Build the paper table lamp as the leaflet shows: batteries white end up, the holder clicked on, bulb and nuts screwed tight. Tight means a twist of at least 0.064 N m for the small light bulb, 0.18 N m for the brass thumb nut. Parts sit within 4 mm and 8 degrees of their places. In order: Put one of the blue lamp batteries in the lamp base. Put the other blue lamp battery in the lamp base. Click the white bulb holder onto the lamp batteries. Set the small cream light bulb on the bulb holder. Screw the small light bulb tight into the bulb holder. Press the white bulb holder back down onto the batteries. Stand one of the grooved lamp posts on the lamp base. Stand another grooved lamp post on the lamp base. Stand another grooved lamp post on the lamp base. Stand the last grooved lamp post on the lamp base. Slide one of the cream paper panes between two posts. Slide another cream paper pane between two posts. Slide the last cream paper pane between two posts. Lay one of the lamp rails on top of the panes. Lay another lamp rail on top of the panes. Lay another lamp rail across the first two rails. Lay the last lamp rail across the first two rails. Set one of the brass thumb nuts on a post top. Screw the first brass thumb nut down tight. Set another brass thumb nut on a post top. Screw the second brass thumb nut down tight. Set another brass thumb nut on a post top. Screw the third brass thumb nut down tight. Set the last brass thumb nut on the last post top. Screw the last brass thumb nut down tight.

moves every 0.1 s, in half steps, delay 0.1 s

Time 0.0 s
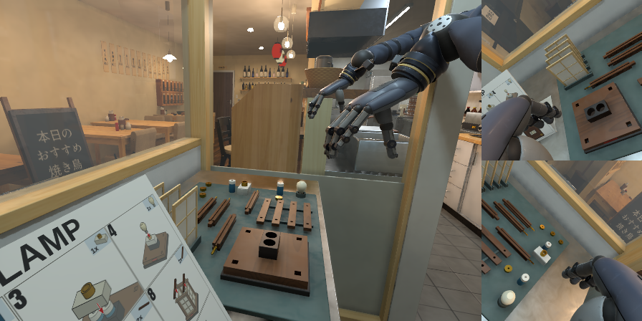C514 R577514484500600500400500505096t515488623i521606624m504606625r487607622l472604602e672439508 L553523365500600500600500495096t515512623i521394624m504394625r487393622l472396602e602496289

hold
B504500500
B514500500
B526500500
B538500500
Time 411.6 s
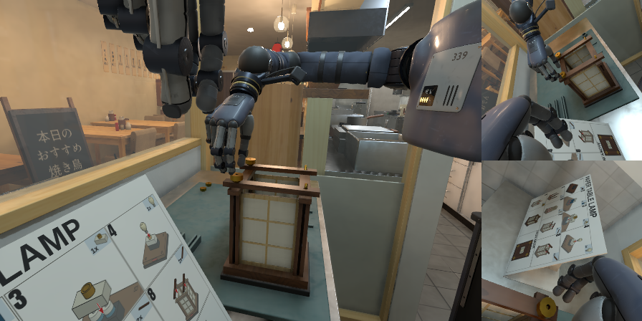C514 R493530368498600499452498412038t515520624i524573626m506574626r490540565l478540558e533475463 L488499286500600500495500400020t515471624i524435625m506436625r490460566l479461560e554478250

R474504604489514509500e549512581
R474510604491514509500l500499501e555514579
R472516600492516508500e552518569
R473518597492516506500e552518558
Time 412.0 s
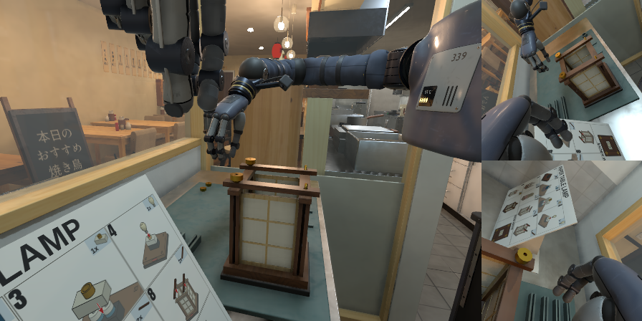C514 R487531390491599492443488419038t515520624i524573626m506574626r490540566l479539559e543477480 L488499287500600500495500400020t515471624i524435625m506436625r490460566l479461560e554478250

R473522597494516505500e551514552
R474528599497518503500
R473530597498520501500
R472534595498520501500
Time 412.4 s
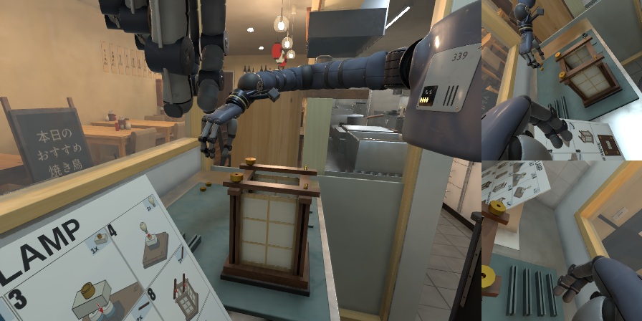C514 R481536412487599489433483428038t515520624i524573626m506574626r490540566l479539560e555481492 L488499286500600500495500400020t515471624i524435625m506436625r490460566l479461560e554478250

R472536594498520501500
R473538593500520500500
R473538593501520497500e518506512
R473542593503520497500
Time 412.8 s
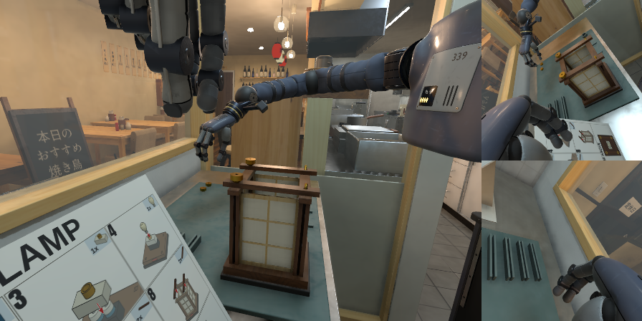C514 R475544433485598491423483439038t515520624i524573626m506574626r490540566l479539560e563484498 L488499286500600500495500400020t515471624i524435625m506436625r490460566l479461560e554478250

R473546591503518497500
R474548588502518495500
R473548587504518494500
R475552586503518492500
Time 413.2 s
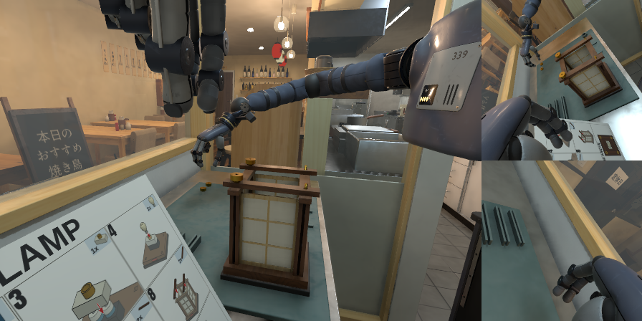C514 R469554453488599494414487450038t515520624i524573626m506574626r490540566l479539560e565487499 L488499286500600500495500400020t515471624i524435625m506436625r490460566l479461560e555478249

R476556583505518491500
R475558581505516491500e477520482
R473558582505516491500
R474554579505516491500
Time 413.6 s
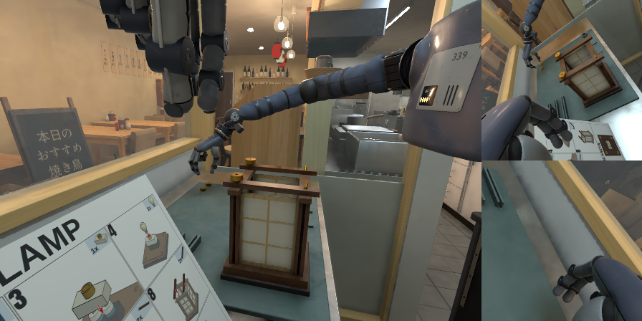C514 R464567472495600498408494461038t515520624i524573626m506574626r490540566l479539560e562492496 L488499286500600500495500400020t515471624i524435625m506436625r490460566l479461560e554478249

R481548565503514492500
R486536548502510495500
R492520526
hold
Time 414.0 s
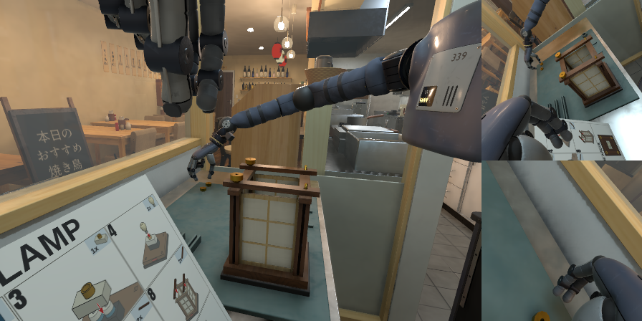C514 R460577485500600499405500470038t515520624i524573626m506574626r490540566l479539560e556499490 L488499286500600500495500400020t515471624i524435625m506436625r490460566l479461560e554478250

hold
hold
hold
R501500502500502500500
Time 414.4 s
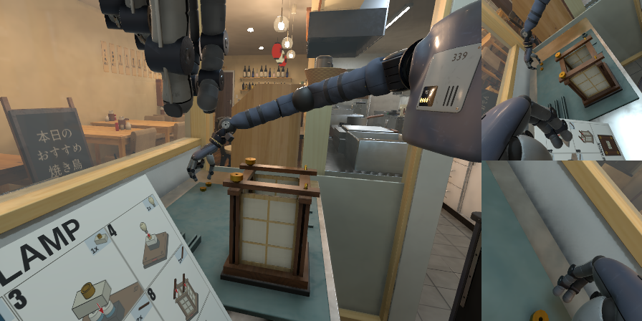C514 R460577485500600500405500470038t515520624i524573626m506574626r490540566l479539560e555500489 L488499286500600500495500400020t515471624i524435625m506436625r490460566l479461560e554478250

R503512501
R502534499
R501548497
R501548497
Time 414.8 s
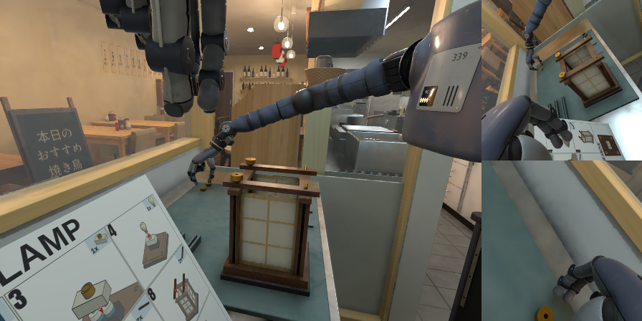C514 R460582485500600500404500470038t515520624i524573626m506574626r490540566l479539560e555502488 L488499286500600500495500400020t515471624i524435625m506436625r490460566l479461560e554478250

R502536499
R501516502
R500502500
hold
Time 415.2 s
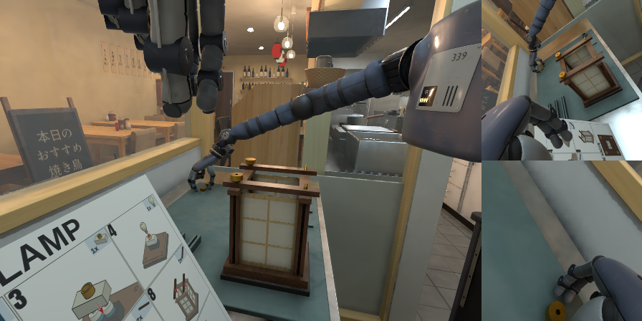C514 R460588485500600500404500470038t515520624i524573626m506573626r490540566l479539560e554507484 L488499286500600500495500400020t515471624i524435625m506436625r490460566l479461560e554478250

hold
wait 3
R500498500
hold
hold
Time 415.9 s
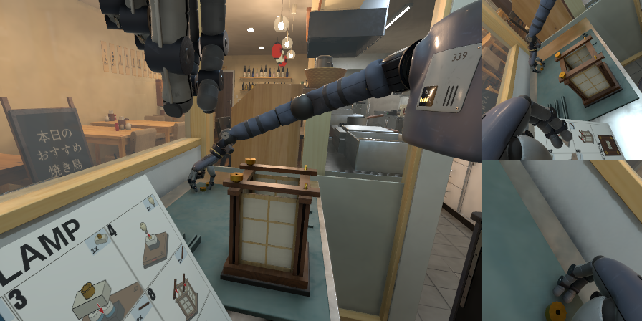C514 R460588485500600500404500471038t515520624i524573626m506573626r490540566l479539560e554507484 L488499286500600500495500400020t515471624i524435625m506436625r490460566l479461560e554478250

hold
Rt500504501i500494500m500494500
hold
Rt500505500i500494499m500494499
Rt500506500i499494500m500494500
Rt500506500i500495500m500495500
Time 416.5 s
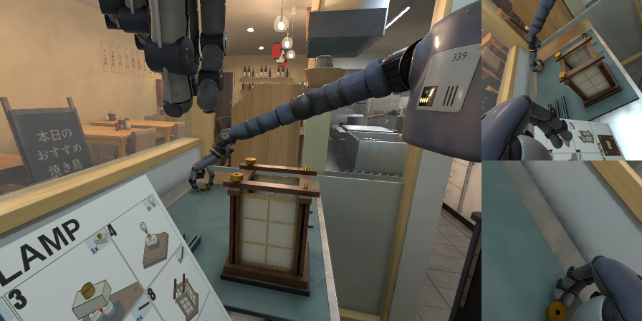C514 R460588485500600500404500471028t515524625i524567625m506568626r490540566l479539560e554507484 L488499286500600500495500400020t515471624i524435625m506436625r490460566l479461560e554478250

Rt500505500i500495500m500495500
Rt500501500i500494500m500494500
Rt500505498i499497499m500498499
Rt501513496i499495498m500495497r500500498l500501498
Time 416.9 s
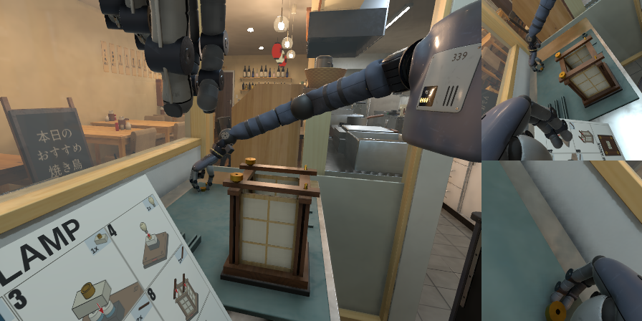C514 R460588485500600500404500471020t515527625i524562626m506562626r490540566l479539560e554507484 L488499286500600500495500400020t515471624i524435625m506436625r490460566l479461560e554478250

Rt502522493i498493497m500493496r500500497l501500497
R500492500t502522493i498491497m500491496l501500497
R500480500i498490497r500500497l501501497
R501470502502500499500t502520494r500500497l501500498
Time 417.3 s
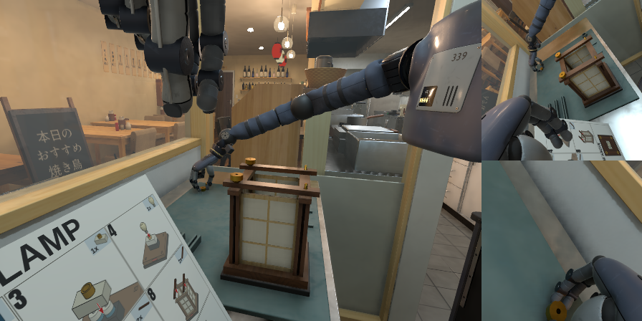C514 R460587485500600500404500471017t515530624i524562625m506562625r490540563l479539557e554507485 L488499286500600500495500400020t515471624i524435625m506436625r490460566l479461560e554478250

R502464499l500500498e505468517
R502470499r500500497l500500498
R500484500
Rm499490496r499501497l500501498
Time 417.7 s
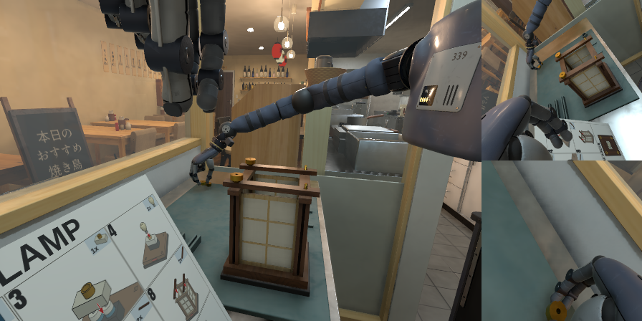C514 R460580485500600501404500471017t515530624i524562626m507562625r491540560l479540554e555501488 L488499286500600500495500400020t515471624i524435625m506436625r490460566l479461560e554478250

hold
hold
R512482477500490500500r500501499l500501499
R522462455500480500500
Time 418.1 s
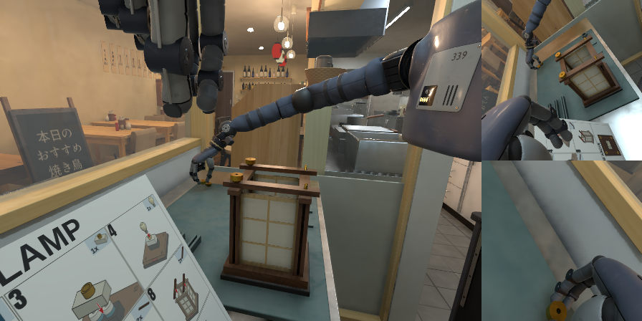C514 R460580485500600501404501471017t515530624i524562626m506562625r490541557l478541552e555501488 L488499286500600500495500400020t515471624i524435625m506436625r490460566l479461560e554478250

R530446440500472500500
R537438431498468501500i498489496m500491496r500501499
R541434425498466501500
R540432423499464498500e520466520
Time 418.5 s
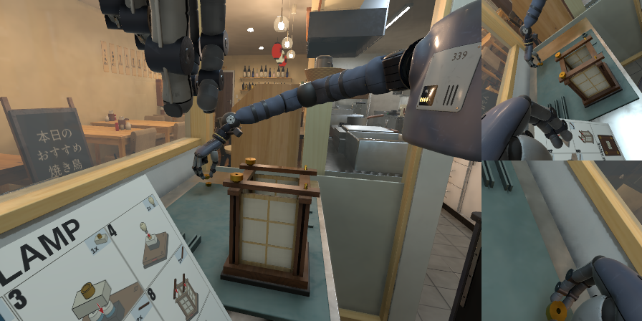C514 R466569473500600501412500452017t515530624i524562626m506562625r490542556l478542552e560495495 L488499286500600500495500400020t515471624i524435625m506436625r490460566l479461560e554478250

R538434424499464498500e510468513
R538434424499464498500e506472508
R538434424499464498500
R538434424498464501500
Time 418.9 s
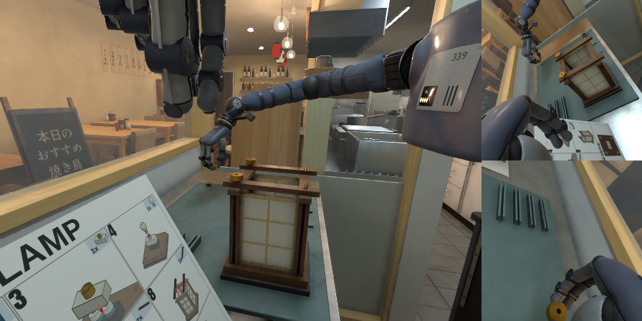C514 R475555456500600501428500431017t514530624i524562625m506562625r490542556l478542551e564488498 L488499286500600500495500400020t515471624i524435625m506436625r490460566l479461560e554478250

R540436423499464498500
R540438423499464498500
R539444421499464498500e483480490
R539450421499462498500e476482485
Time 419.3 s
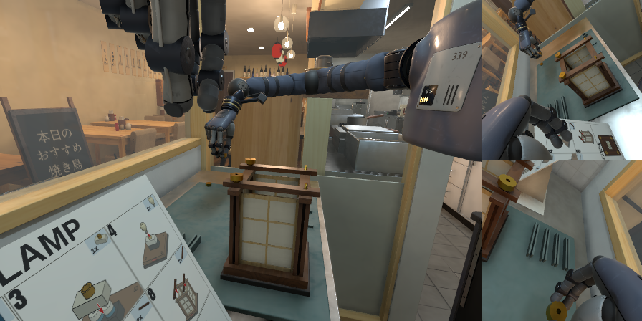C514 R484541439500600501450500414017t514530624i524562625m506562625r490542556l478542551e563484498 L488499286500600500495500400020t515471624i524435625m506436625r490460566l479461560e554478250

R539456421499462498500e475486483
R539462421497464499500
R539466421499464498500
R539472421499464498500
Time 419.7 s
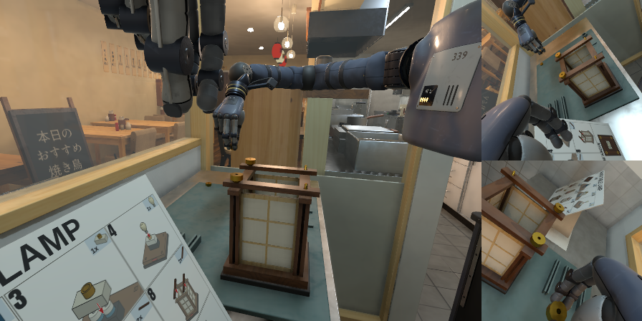C514 R493531421500600500476500403017t514530624i524562625m506562625r490542556l478542551e557481494 L488499286500600500495500400020t515471624i524435625m506436625r490460566l479461560e554478250

R539478421499464498500
R541482420499464498500e459490461
R539486421499464498500
R540490423499464498500
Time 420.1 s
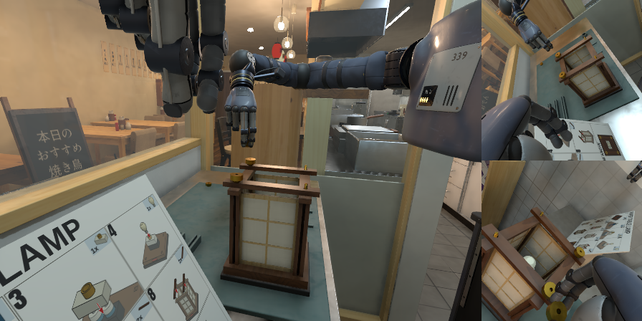C514 R502526404501600500504500400017t514530624i524562625m506562625r490542556l478542551e549480487 L488499286500600500495500400020t515471624i524435625m506436625r490460566l479461560e554478250

R540494423499464498500
R541498420499464498500
R541498420499464498500e459502437
R539498421499464498500e459496433
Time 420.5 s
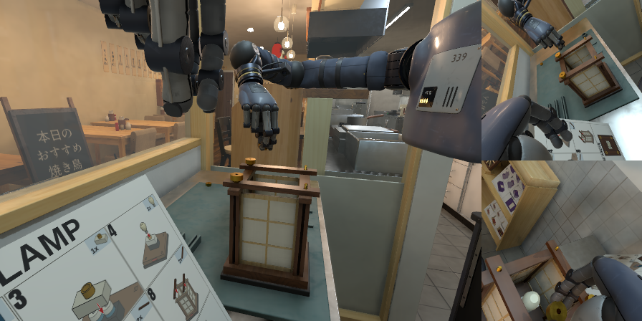C514 R511524386502600501532500405017t514530624i524562625m506562625r490542556l478542551e539480475 L488499286500600500495500400020t515471624i524435625m506436625r490460566l479461560e554478250

R539500421499464498500
R540502423499464498500
R539500421497464499500
R539506426499466498500
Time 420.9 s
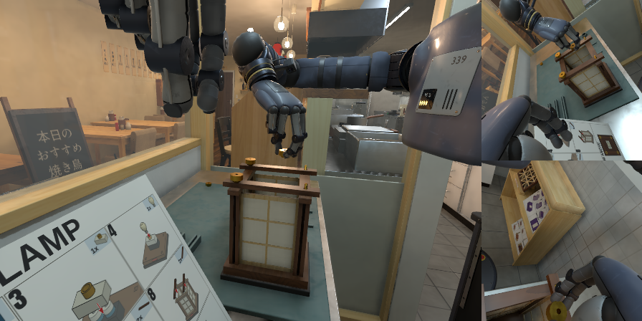C514 R519524369503600501557499418017t514530624i524562625m506562625r490542556l478542551e531481459 L488499286500600500495500400020t515471624i524435625m506436625r490460566l479461560e554479250

R529522448500474500500e485506441
R516538471498486501500
R507528490
R503508501500498500500
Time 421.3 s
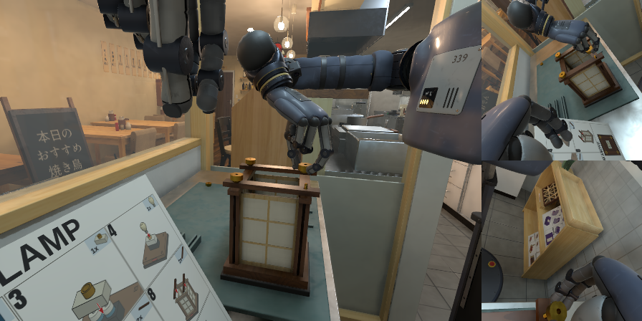C514 R526529356503600501572498430017t514530624i524562625m506562625r490542556l478542551e527483445 L488499286500600500495500400020t515471624i524435625m506436625r490460566l479461560e554479250

R499500503
hold
hold
R501504497
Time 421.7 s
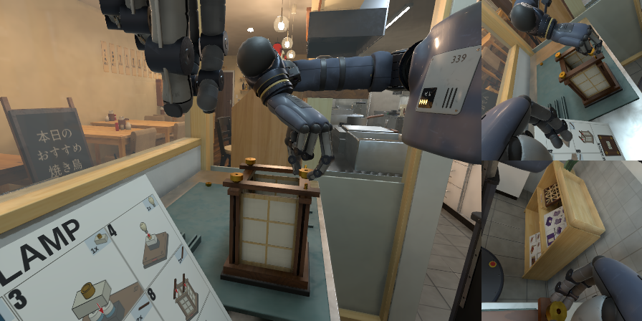C514 R526530356503600501572498431017t514530624i524562625m506562625r490542556l478542551e527484445 L488499286500600500495500400020t515471624i524435625m506436625r490460566l479461560e554479250

R501510497
R502510499502500499500t504519494r500501500l500500499
R500506500
R500506500
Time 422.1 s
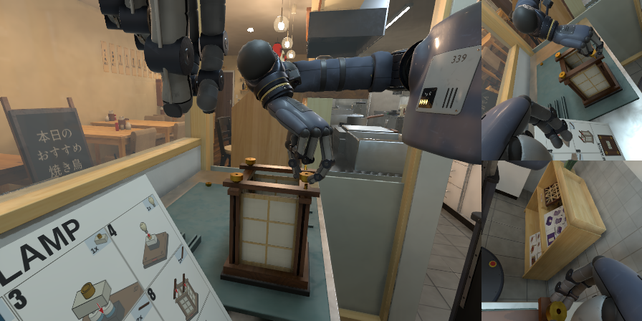C514 R526532356504600502572499431017t515530624i524562625m506562625r490542556l478542551e527485444 L488499286500600500495500400020t515471624i524435625m506436625r490460566l479461560e554479250

R500510500
R500510500
R501508502
hold
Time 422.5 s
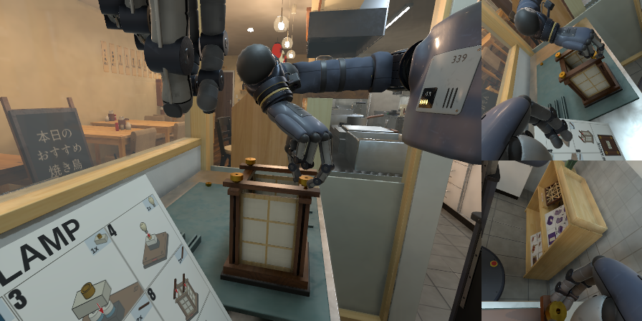C514 R526534356504600502572499431017t516530624i524562625m506562625r490543556l478542551e527486444 L488499286500600500495500400020t515471624i524435625m506436625r490460566l479461560e554479250

R500502500t501519494
hold
hold
R501500502500516500500
R501500502500534500500t501517495i499490497m500493497
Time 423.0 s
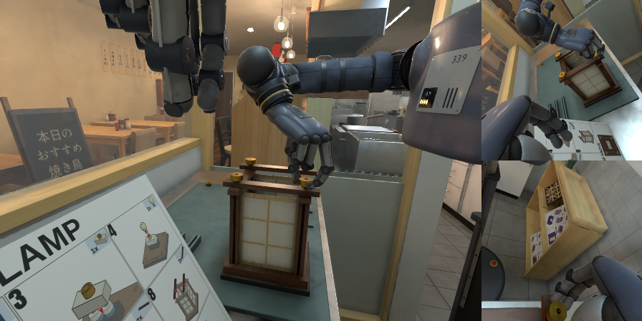C514 R526534356504600502572499431017t515530624i524562625m506562625r490543556l478542551e527486444 L488499286500600500495500400020t515471624i524435625m506436625r490460566l479461560e554479250

R501502502500552500500t502516495i499491497e510486548
R501502502500566500500
R501500502500572500500t504515496e513460549
R501502502500574500500t504514496e513440538
